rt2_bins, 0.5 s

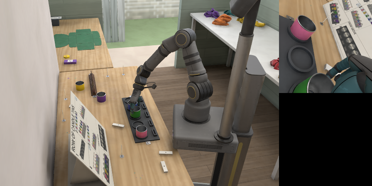R 388 -57 58, 0 0 -100, 44 90 0, 35, tips 13 5 105, 13 67 105, 5 38 52. Base. Camera 240 1217 971, 8 -84 -53, -99 -10 1

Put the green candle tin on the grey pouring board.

0 128 128 119 128 128 128 192 128 128 128 128 128 128 128 128 128 128 128 128
